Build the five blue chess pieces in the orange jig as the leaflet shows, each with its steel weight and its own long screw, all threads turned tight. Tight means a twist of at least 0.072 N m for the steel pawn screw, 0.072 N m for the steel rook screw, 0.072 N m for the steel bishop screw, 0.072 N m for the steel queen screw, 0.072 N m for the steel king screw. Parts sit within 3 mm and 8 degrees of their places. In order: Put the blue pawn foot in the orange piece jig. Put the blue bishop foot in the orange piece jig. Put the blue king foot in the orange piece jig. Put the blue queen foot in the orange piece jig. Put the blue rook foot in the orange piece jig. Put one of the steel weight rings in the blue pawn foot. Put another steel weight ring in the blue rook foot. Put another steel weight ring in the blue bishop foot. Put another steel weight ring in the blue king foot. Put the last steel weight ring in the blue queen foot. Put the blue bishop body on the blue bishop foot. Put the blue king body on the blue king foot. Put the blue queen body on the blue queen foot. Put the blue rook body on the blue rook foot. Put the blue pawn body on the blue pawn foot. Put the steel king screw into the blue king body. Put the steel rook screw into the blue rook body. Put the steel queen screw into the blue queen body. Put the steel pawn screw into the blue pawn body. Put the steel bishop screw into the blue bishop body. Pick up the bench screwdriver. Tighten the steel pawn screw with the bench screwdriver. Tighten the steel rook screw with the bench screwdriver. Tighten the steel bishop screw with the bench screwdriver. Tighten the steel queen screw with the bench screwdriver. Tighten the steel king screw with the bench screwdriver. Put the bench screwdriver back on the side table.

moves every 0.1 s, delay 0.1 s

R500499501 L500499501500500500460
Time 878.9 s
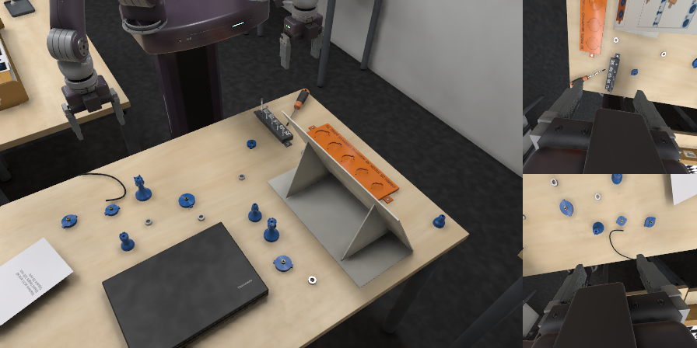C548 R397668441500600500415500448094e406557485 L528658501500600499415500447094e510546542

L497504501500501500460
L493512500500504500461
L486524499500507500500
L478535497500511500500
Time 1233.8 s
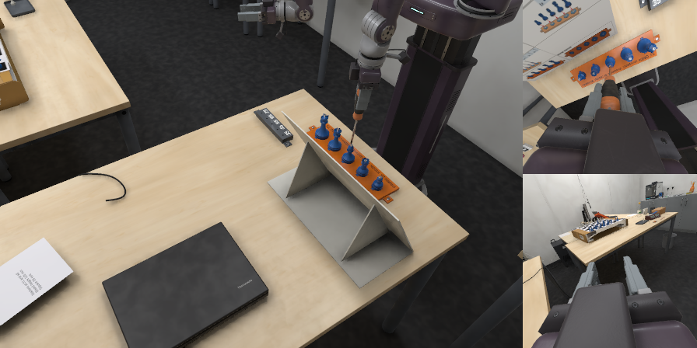C548 R480670601401509511511500599050e530597595 L569675473500600500486500599030e589552484

L501499500500439500500
L501499500500439500500
L501500500500439500500
L501500500500439500500
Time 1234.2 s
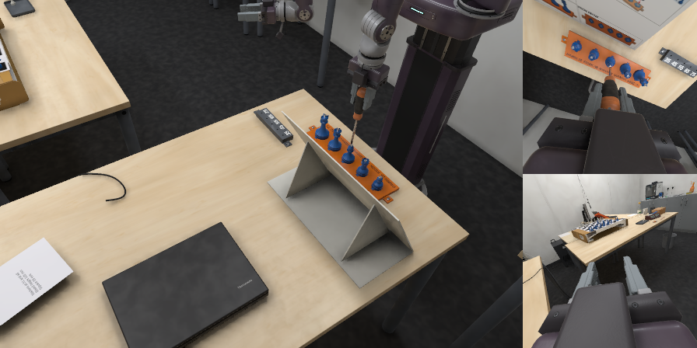C548 R480670601401509511511500599050e530597595 L568676473500600500414500552030e589552484

L501499500499440500500
L501499500499440500500
L501499500499440501500
L501499500500440501500
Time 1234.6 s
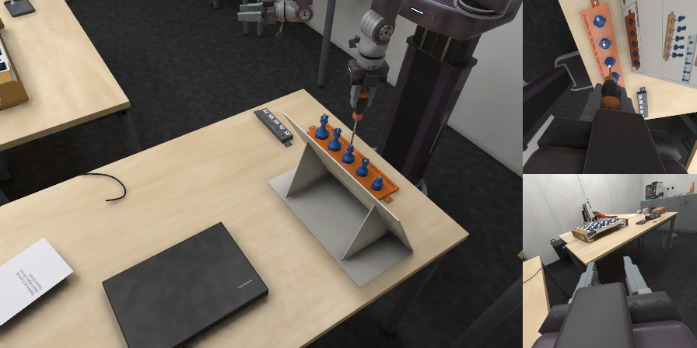C548 R480670601401509511511500599050e530597595 L568676473500600500405500468030e589552484

L501499500500439500500
L501499500500440500500
L501499500499444500500
L502499500499464500500
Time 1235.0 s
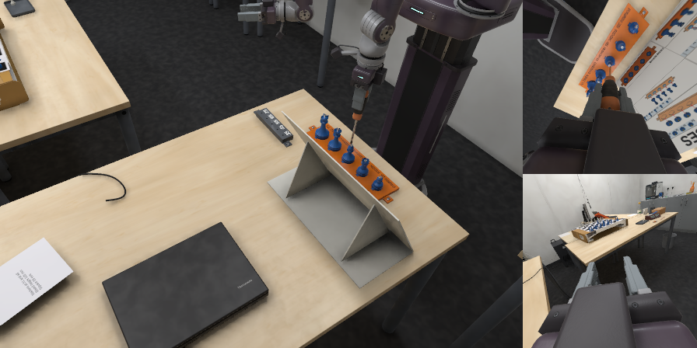C548 R480670601401509511511500599050e530597595 L568675473500600500463500407030e589552484

L502499501500486500500
hold
hold
L502504500
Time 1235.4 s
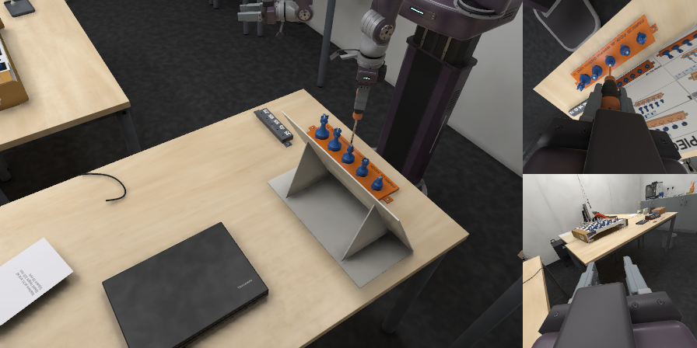C548 R480670601401509511511500599050e530597595 L568675474500600500475500403030e589552484

L502508500500504500500
L502506499500525500500
L502503499500547501500
L502502498500559501500
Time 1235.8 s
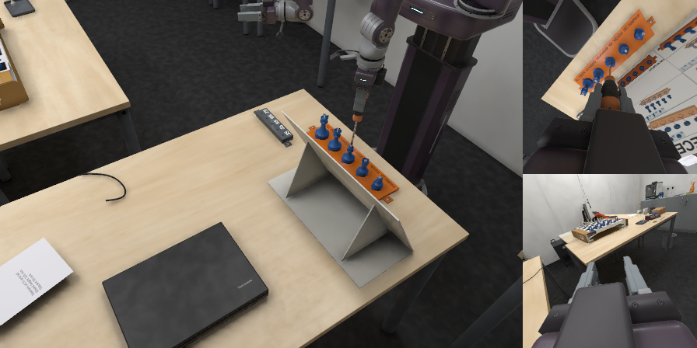C548 R480670601401509511511500599050e530597595 L569677474500600500444500417030e589553484

L502502498500562500500
L501502498500562500500
L501502499500562500500
L502502499500563500500
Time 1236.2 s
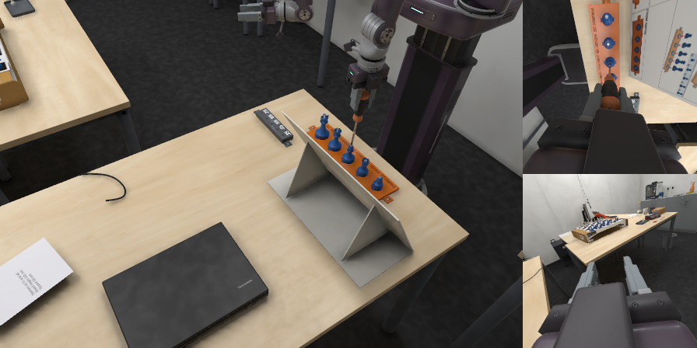C548 R480670601401509511511500599050e530597595 L569677473500600500400500492030e589553483

L502502500500563500500
L502502499501562500500
L502502499500562500500
L502502499500562500500
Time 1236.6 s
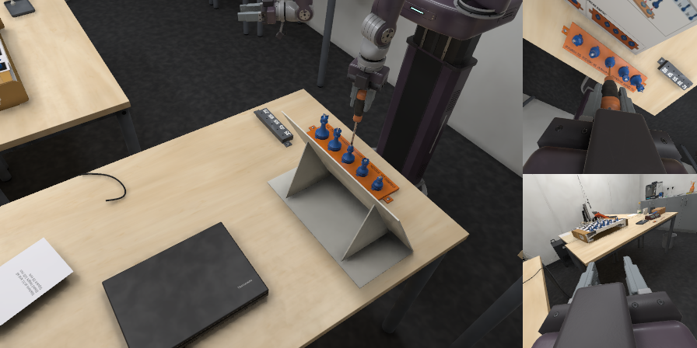C548 R480670601401509511511500599050e530597595 L569677473499600500432499573030e589553483

L502502500500563500500
L502502499500563500500
L502502499500562500500
L502502499500562500500
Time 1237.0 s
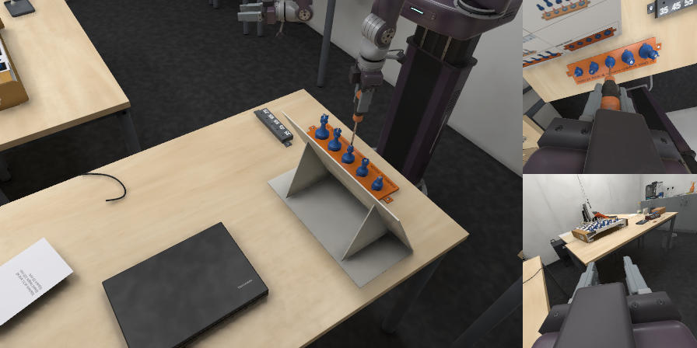C548 R480670601401509511511500599050e530597595 L569677473500600501515499599030e589553483

L502502499500562500500
L502502500500562500500
L502502500500563500500
L502502500500562500500
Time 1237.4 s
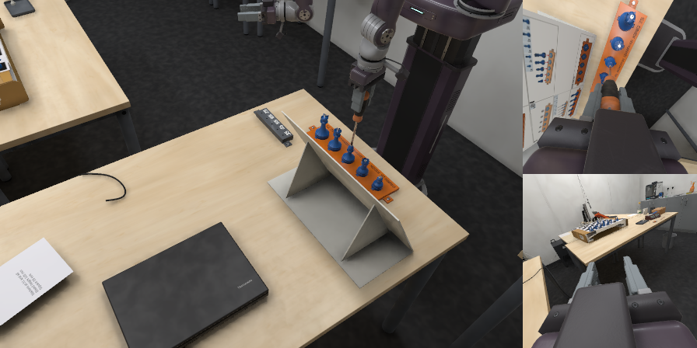C548 R480670601401509511511500599050e530597595 L569677473500600500587500550030e589553483

L502502499500562500500
L502502499500562500500
L502502500500558500500
L502498500
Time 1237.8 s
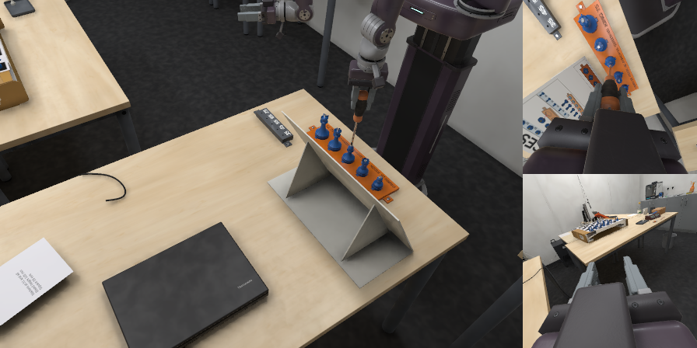C548 R480670601401509511511500599050e530597595 L569677473500600500594500466030e588553483

L502493499500501500500
L501493499500470500500
L501496500500450500500
L501499501500442500500
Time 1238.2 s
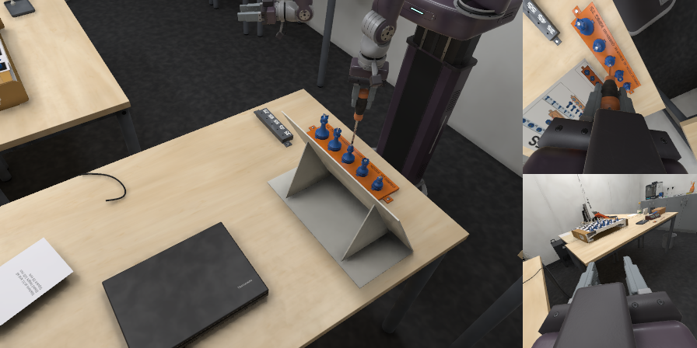C548 R480670601401509511511500599050e530597595 L569676473500600500600500496030e589552483

L501499500500440500500
L501499500500440500500
L501499500499439500500
L501499500499440500500
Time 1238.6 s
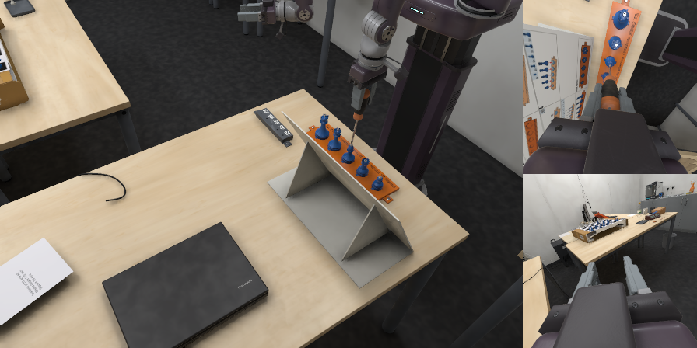C548 R480670601401509511511500599050e530597595 L569676473500600500567500574030e589552484

L501499500500439500500
L501499500500439500500
L501499500500440500500
L501499500500439500500
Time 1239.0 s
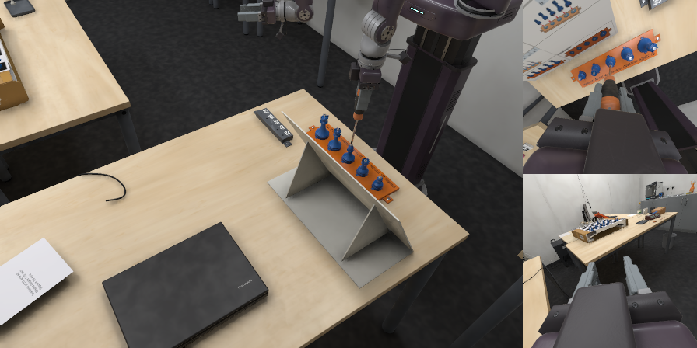C548 R480670601401509511511500599050e530597595 L569676473500600500486500599030e589552484

L501499500500439500500
L501499500500439500500
L501499500499440500500
L501500500499440500500
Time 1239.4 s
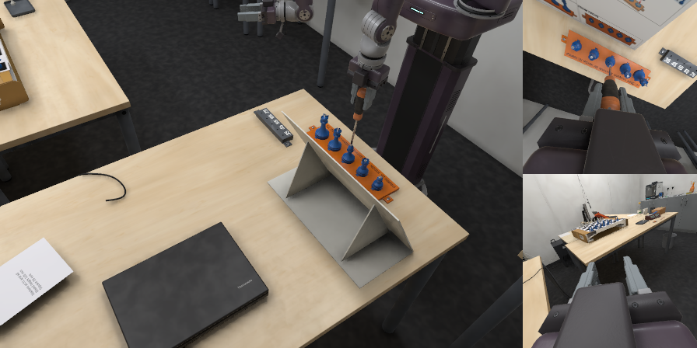C548 R480670601401509511511500599050e530597595 L569676473500600500415500552030e589552484

L501500501500439500500
L501499501500439501500
L502499500499439501500
L502499500499440500500
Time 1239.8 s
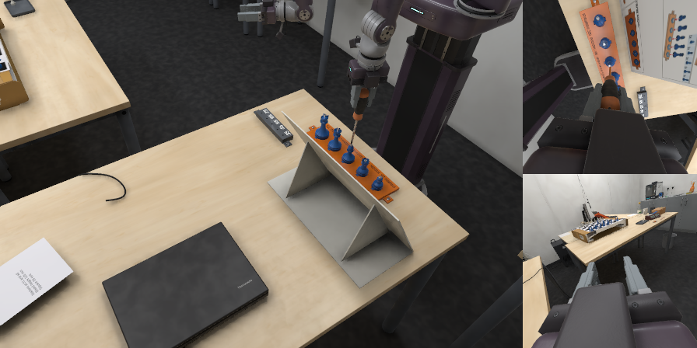C548 R480670601401509511511500599050e530597595 L569676473500600500406500467030e589552484

L501499500500440500500
L501499500500439500500
L501499500500444500500
L501499500499464500500
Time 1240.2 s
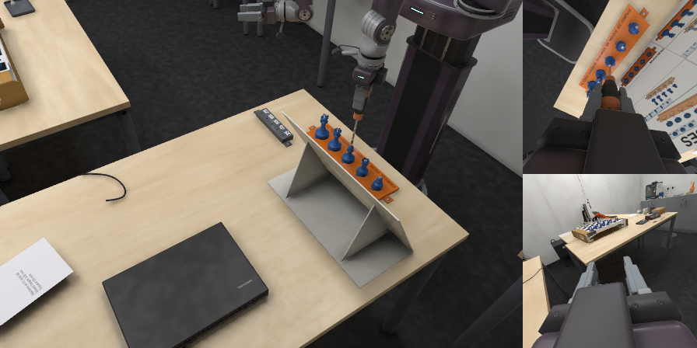C548 R480670601401509511511500599050e530597595 L569676473500600500462500407030e589552484

hold
L502499500500498500500
hold
hold
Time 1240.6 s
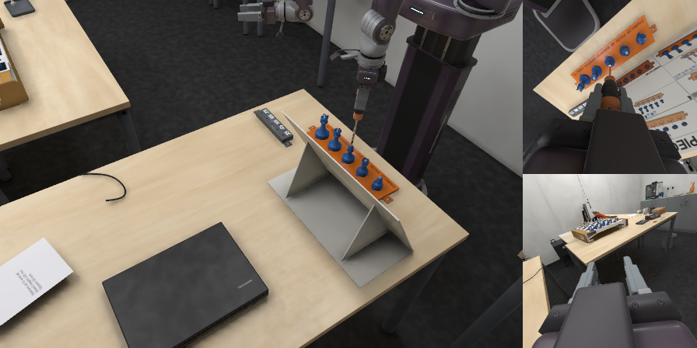C548 R480670601401509511511500599050e530597595 L569676473500600500475500403030e589552484

L501501501
hold
hold
L501499500
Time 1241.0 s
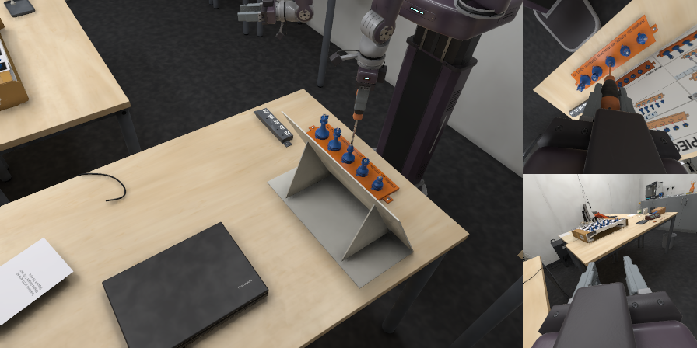C548 R480670601401509511511500599050e530597595 L568676474500600500474500403030e589552484

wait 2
L501503500
L501507500500504500500
L501505500500525500500
L502503499500547501500
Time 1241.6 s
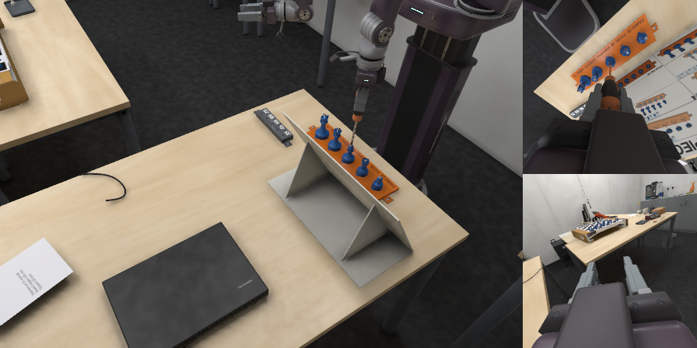C548 R480670601401509511511500599050e530597595 L568677474501600500461500408030e588553484

L503502498501559501500
L503502498501562500500
L502502498500563500500
L502502499500563500500
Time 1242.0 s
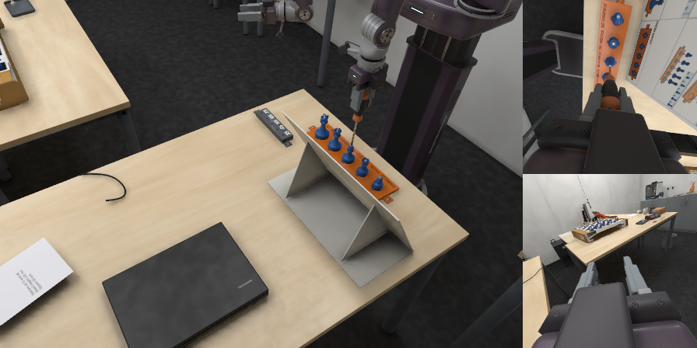C548 R480670601401509511511500599050e530597595 L569677473500600500405500470030e589553483

L502502500500563500500
L502502500500563500500
L502502500500563500500
L502502499500562500500
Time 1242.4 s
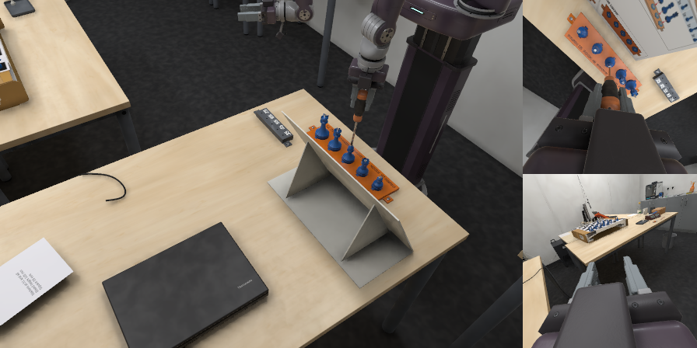C548 R480670601401509511511500599050e530597595 L569677474500600500417500556030e589553483

L502502499500562500500
L502502499500562500500
L502502499500562500500
L502503499500558500500
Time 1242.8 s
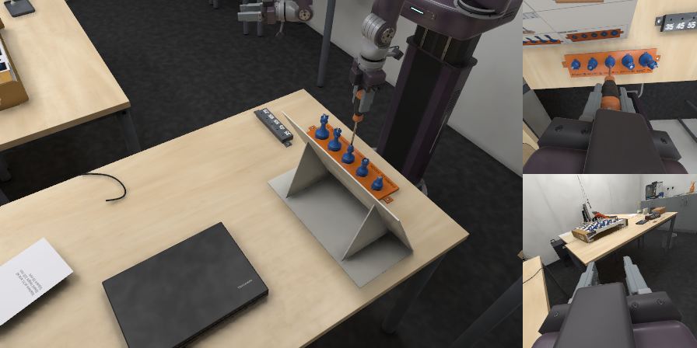C548 R480670601401509511511500599050e530597595 L569677473500600500492500600030e589553483

L501503500500538500500
L502503500500516500500
hold
hold
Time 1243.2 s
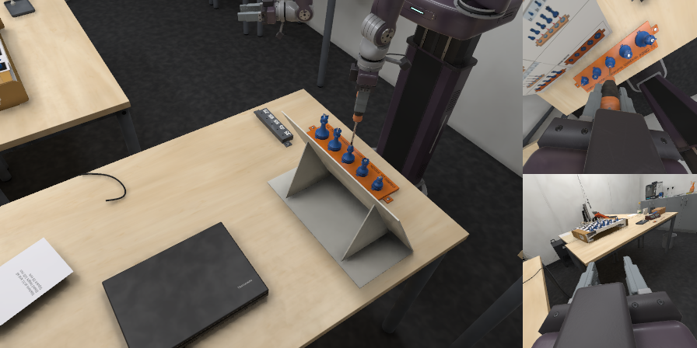C548 R480670601401509511511500599050e530597595 L569677473500600500525500597030e589553483

L502502500500525500500
L502502500500546500500
L502502499500537500500
L502502499500515500500
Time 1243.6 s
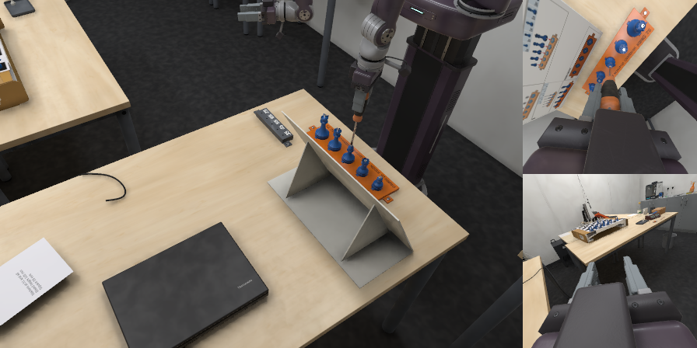C548 R480670601401509511511500599050e530597595 L569677473500600501563500578030e589553483

hold
L502502500
L502502500499505500500
L502501500500525500500
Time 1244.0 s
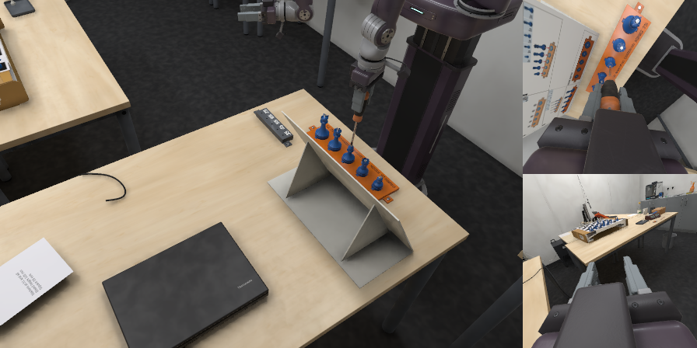C548 R480670601401509511511500599050e530597595 L569677473500600500566500575031e589553483

L502501500500544500500
L502501499500535500500
hold
L502501500500504500500
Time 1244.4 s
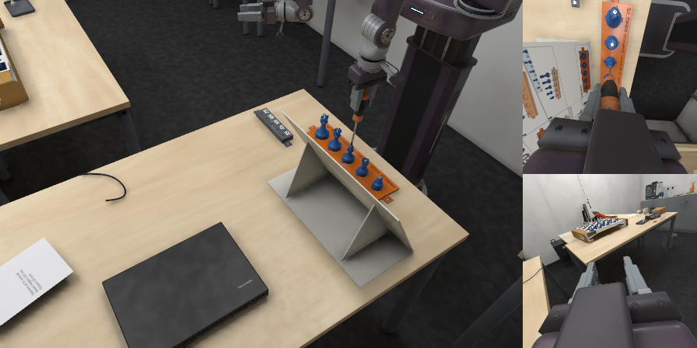C548 R480670601401509511511500599050e530597595 L569677473500600501591500541031e589553483

hold
hold
L502501499500525500500
L502501499500546500500
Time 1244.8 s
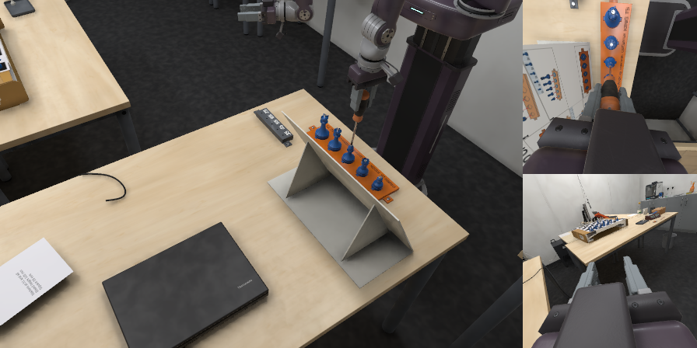C548 R480670601401509511511500599050e530597595 L569677473500600500596500529031e589553483

L502501500500537500500
L501501500500515500508
hold
hold
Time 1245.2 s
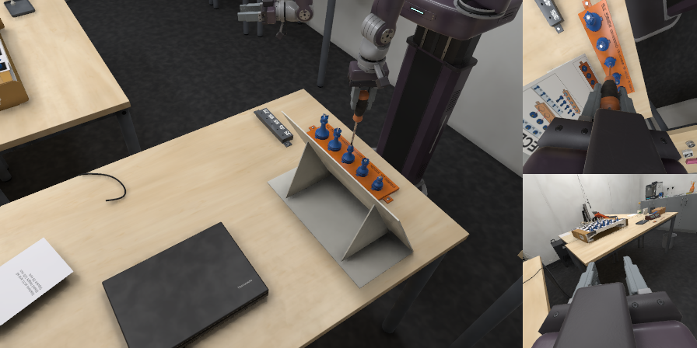C548 R480670601401509511511500599050e530597595 L569678473500600500600500497031e589553483

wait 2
L502501500500496500509
L502501500500491500500
L502500500500485500500
L502500500500481500500
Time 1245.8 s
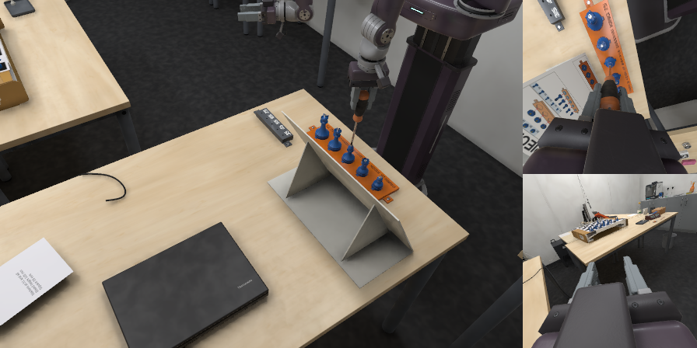C548 R480670601401509511511500599050e530597595 L569678473500600500600500506032e589553483

L501500500500484500500
L501500500500490500500
L501500500500492500500
L502500500500493500500
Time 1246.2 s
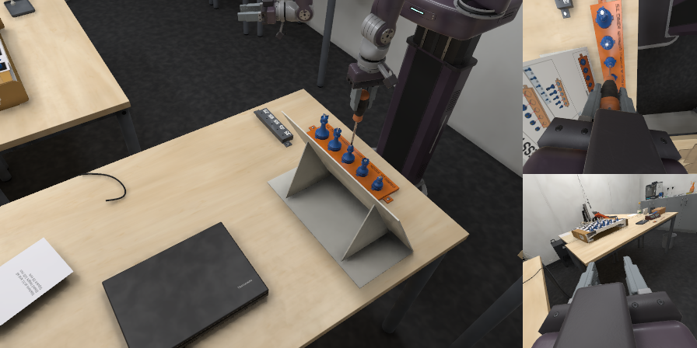C548 R480670601401509511511500599050e530597595 L569678473500600500597500526031e589553483

hold
L501500499500498500500
hold
L501500500500500500497
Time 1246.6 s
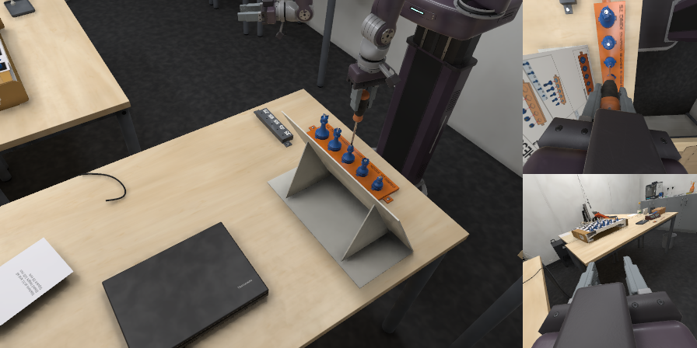C548 R480670601401509511511500599050e530597595 L569678473500600501595500531031e589554483

L501499500500500500496
L502493500500498500508
L501486500500494500500
L500486502499481500500
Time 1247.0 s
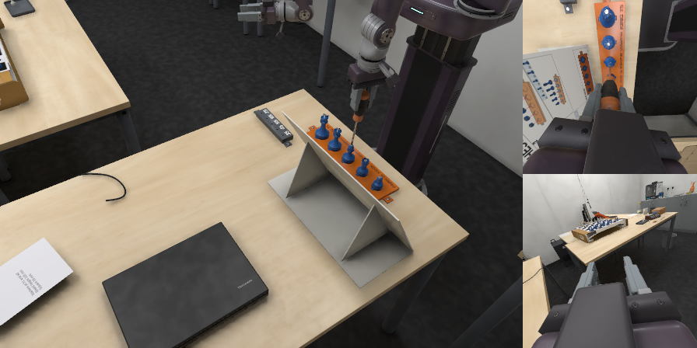C548 R480670601401509511511500599050e530597595 L569676473500600501595499532030e590551484

L499491505499467500500
L498495506500457500500
L497497506500453500500
L497498506500451500500
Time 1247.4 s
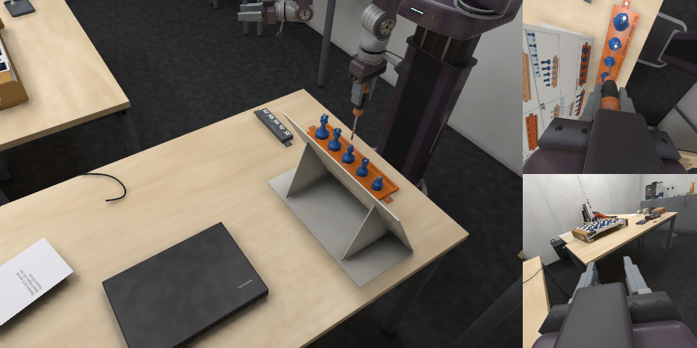C548 R480670601401509511511500599050e530597595 L568673475500600500568500574030e590549486

L498498506500451500500
L498497506500450500500
L498497506500450500500
L498497507500450501500
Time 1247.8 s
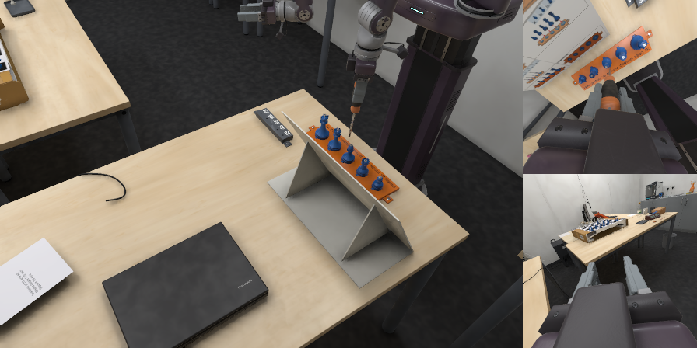C548 R480670601401509511511500599050e530597595 L566672478500600500502500600030e590549488

L498497507500451501500
L498497506500450500500
L498497506500450500500
L498497506500450500500
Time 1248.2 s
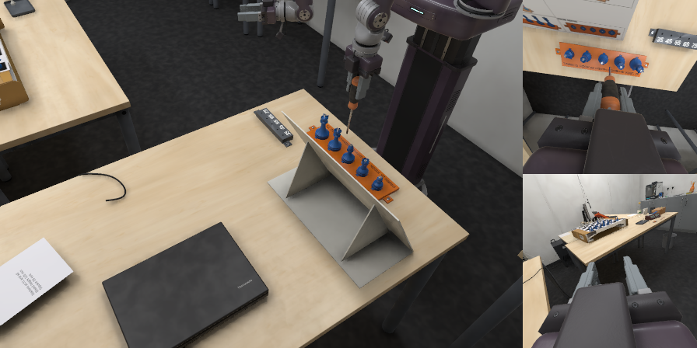C548 R480670601401509511511500599050e530597595 L565671481500600500435500576030e589548490

L498497506500451500500
L497497506500451500500
L497497506499450500500
L498497506499450501500
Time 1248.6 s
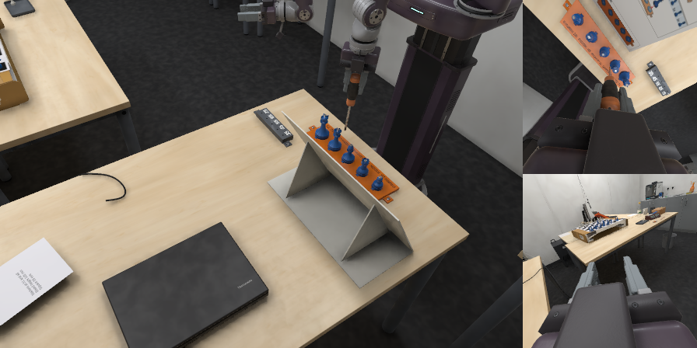C548 R480670601401509511511500599050e530597595 L563670483500600500401500515030e589548492

L498497506500450501500
L498497507500450500500
L498497506500451500500
L498498506500454500500
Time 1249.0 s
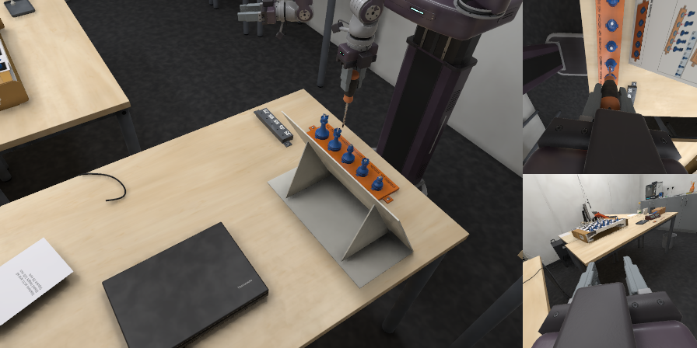C548 R480670601401509511511500599050e530597595 L562669486501600500416500445030e589547495

L498498505500459501500
L499501503499471501500
L501503501499484500500
L502503501500494500500
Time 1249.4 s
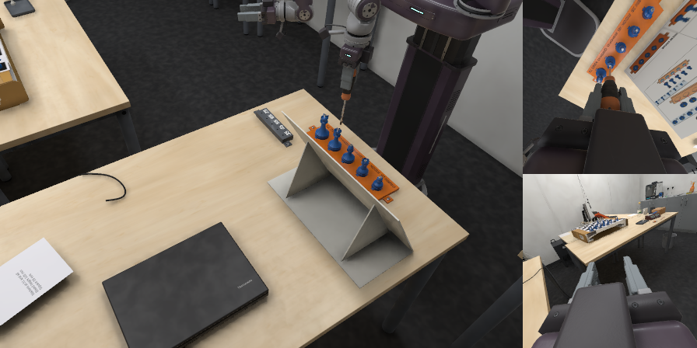C548 R480670601401509511511500599050e530597595 L561670488500600499454499411030e588548496

hold
hold
L501499499
hold
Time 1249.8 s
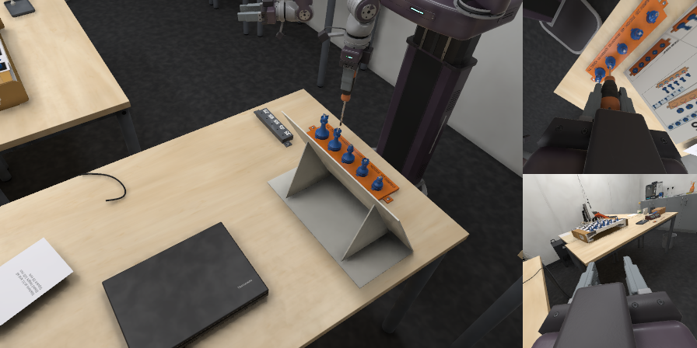C548 R480670601401509511511500599050e530597595 L561670488500600500456500410030e588548496

hold
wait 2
L500502500
L498506501
L498507501
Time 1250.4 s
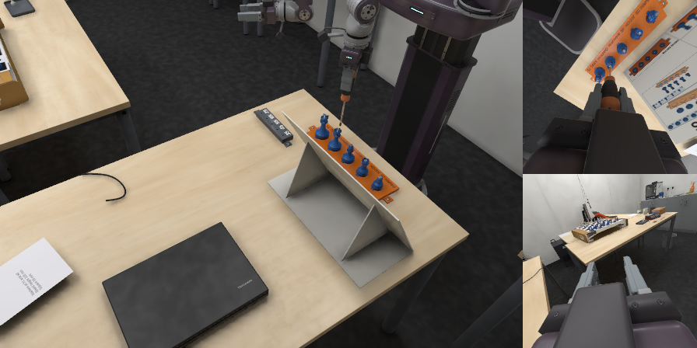C548 R480670601401509511511500599050e530597595 L560671488500600500456500410030e587550496

L500505500
L501504499
L502504499
L501502500
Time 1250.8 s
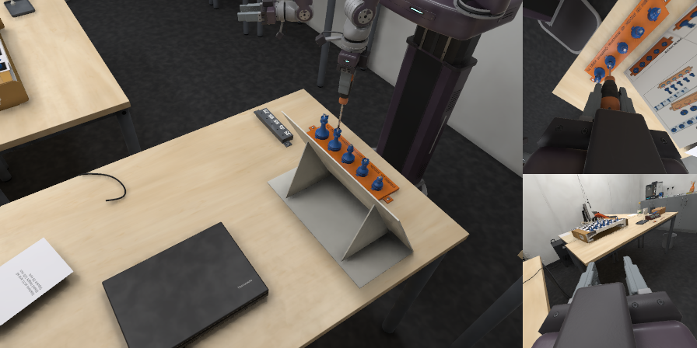C548 R480670601401509511511500599050e530597595 L560674488500600500456500410030e585552495

L501500500
hold
hold
L502501500
L502502500
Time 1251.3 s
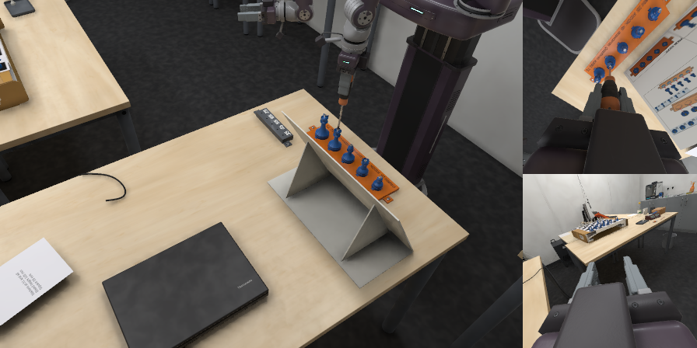C548 R480670601401509511511500599050e530597595 L560674488500600500456500410030e585552495

hold
hold
L501502499500525500500
L501502499501550500500
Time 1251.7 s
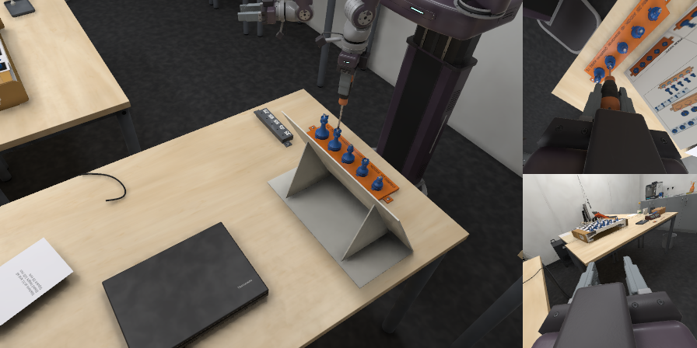C548 R480670601401509511511500599050e530597595 L560674488500600499445499416030e585552495

L502502498501561500500
L502502498500562500500
L502502499500563500500
L502502500500562500500
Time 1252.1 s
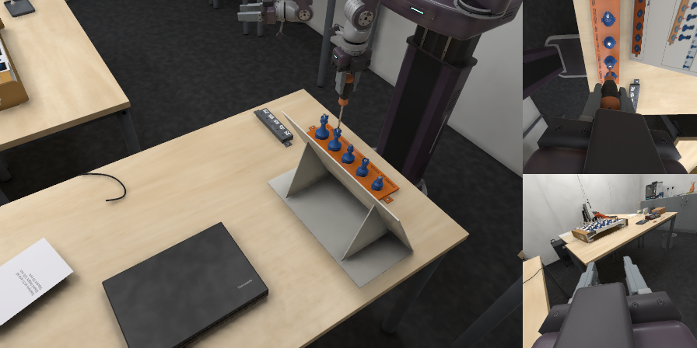C548 R480670601401509511511500599050e530597595 L560674488500600500401500489030e585552495

L502501500501563500500
L502501499501563500500
L502501499500563500500
L502501500500563500500
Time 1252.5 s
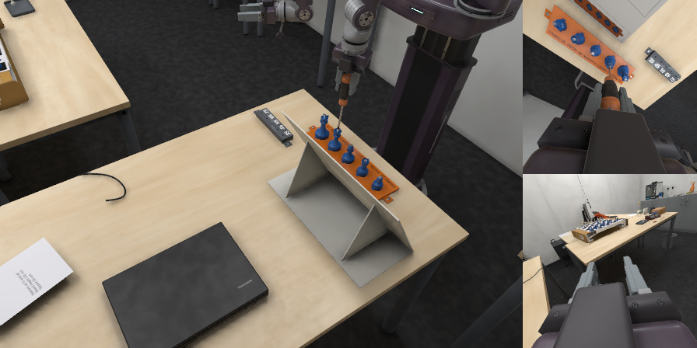C548 R480670601401509511511500599050e530597595 L560674488500600500430499571030e585552495

L502501500500563500500
L502501500500562500500
L502501499500562500500
L501501499500563500500
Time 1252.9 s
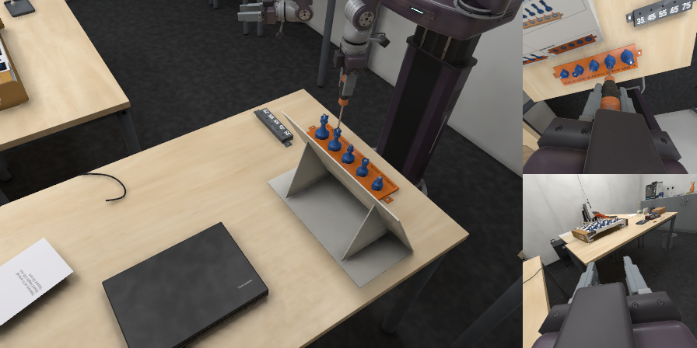C548 R480670601401509511511500599050e530597595 L560674488500600501512500599030e585552495

L501501499500563500500
L501501500500563500500
L502501500500563500500
L502501500500562500500
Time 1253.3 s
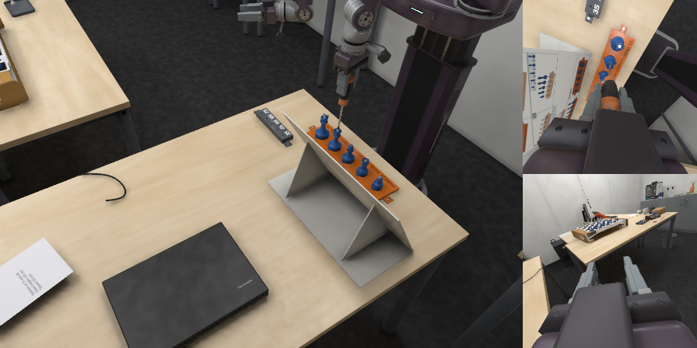C548 R480670601401509511511500599050e530597595 L560674488500600500585499552030e585552495

L502501500500562500500
L502501499500562500500
L502501499501563500500
L502501499501558500500
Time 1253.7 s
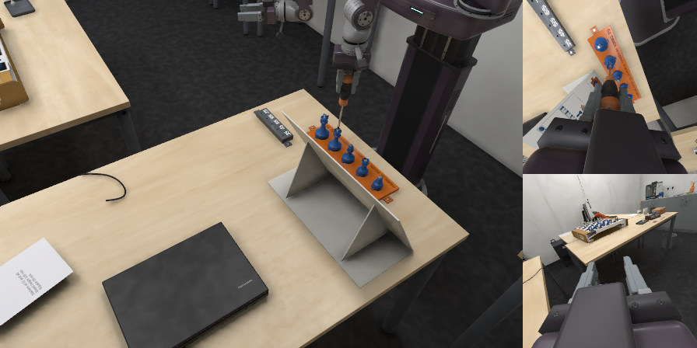C548 R480670601401509511511500599050e530597595 L560674488500600500594500466030e585552495

L502497500500532500500
L502492500500500500500
L501492500500470500500
L501496500500451500500
